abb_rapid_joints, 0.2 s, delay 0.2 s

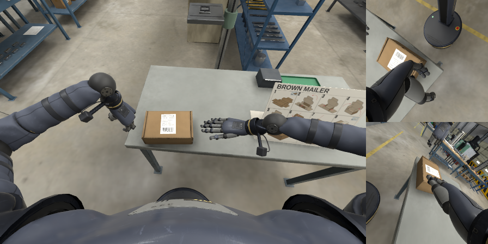R joints 59 69 -96 118 84 -24 -30, 389 -178 917, 4 11 -99, 35 93 12, 30, tips 56 104 74, 27 143 97, 5 153 102, -18 145 98, -39 121 88. L joints 50 53 -61 114 68 -94 -58, 432 276 975, 21 55 -81, 30 75 59, 50, tips 15 -14 125, 24 -79 125, 6 -79 125, -10 -40 66, -21 -39 60. Torso joints 806. Base. Head 0 59. Camera 118 0 1502, 52 0 -85, 0 -100 0
T_ROB_R: MoveAbsJ [59.3,68.5,-96.2,118.1,83.9,-24.0,-29.5], vmax, fine, tool0;
T_ROB_R: g_MoveTo 29.7;
T_ROB_R: Set_thumb [56.4,103.6,74.3];
T_ROB_R: Set_index [26.7,143.5,97.3];
T_ROB_R: Set_middle [4.5,153.1,102.1];
T_ROB_R: Set_ring [-17.7,144.9,97.6];
T_ROB_R: Set_little [-39.4,120.6,88.2];
T_ROB_L: MoveAbsJ [49.6,53.4,-60.8,113.8,68.1,-94.2,-57.8], vmax, fine, tool0;
T_ROB_L: g_MoveTo 49.9;
T_ROB_L: Set_thumb [14.6,-14.4,124.6];
T_ROB_L: Set_index [23.6,-79.2,125.4];
T_ROB_L: Set_middle [6.2,-79.4,125.2];
T_ROB_L: Set_ring [-9.8,-40.0,65.9];
T_ROB_L: Set_little [-21.5,-39.3,59.6];
Set_torso [806.3];
Set_base [0.0,0.0,0.0];
Set_head [0.1,58.6];

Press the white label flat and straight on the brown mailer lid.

T_ROB_R: MoveAbsJ [60.0,76.1,-95.3,121.5,83.1,-27.4,-27.6], vmax, fine, tool0;
T_ROB_R: g_MoveTo 29.1;
T_ROB_R: Set_thumb [56.2,104.2,74.4];
T_ROB_R: Set_index [26.6,145.5,95.3];
T_ROB_R: Set_middle [4.6,153.2,101.9];
T_ROB_R: Set_ring [-18.0,144.3,97.4];
T_ROB_R: Set_little [-40.4,123.0,84.9];
T_ROB_L: MoveAbsJ [49.6,53.4,-60.9,113.7,68.1,-94.2,-57.9], vmax, fine, tool0;
T_ROB_L: g_MoveTo 49.7;
T_ROB_L: Set_thumb [14.7,-14.3,124.6];
T_ROB_L: Set_index [23.5,-78.9,125.1];
T_ROB_L: Set_middle [6.2,-79.5,125.8];
T_ROB_L: Set_ring [-9.9,-39.9,65.5];
T_ROB_L: Set_little [-21.3,-39.3,59.7];
Set_head [0.0,58.6];
